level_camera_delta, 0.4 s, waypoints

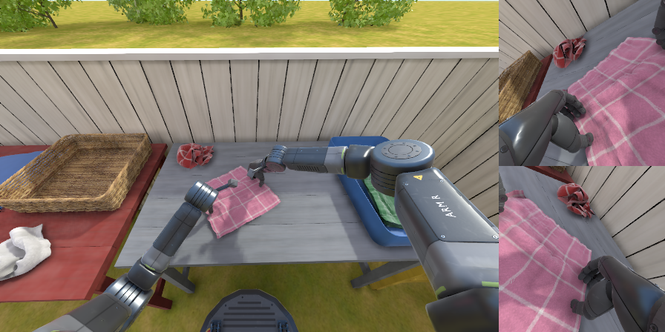R 33 582 479, 3 100 -5, -56 6 82, 40, tips 15 19 124, 21 74 125, 4 75 125, -12 75 121, -28 77 109. L -164 583 352, 3 100 -4, 50 -5 -87, 40, tips 15 -20 125, 21 -74 126, 4 -75 126, -13 -75 121, -28 -77 109. Base. Head 0 43. Camera 1383, 0 71 70, 100 0 0

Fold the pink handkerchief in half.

R500503499t500499500i500500500m499501500r500500500l500500500 L500503500500500500501t500500500i500500500m500500500r500500500l500500500 B500500500
